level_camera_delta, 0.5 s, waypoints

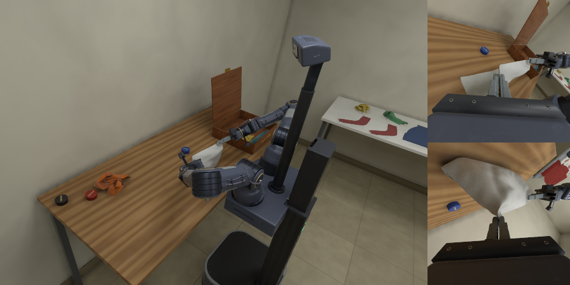R 129 828 1270, -86 35 -37, 18 -47 -86, 3. L -15 836 1067, 7 35 93, 87 -47 11, 2. Base. Camera 1006, 6 55 83, 99 -11 0

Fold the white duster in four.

R511515491499502495497 L512515493496498497498
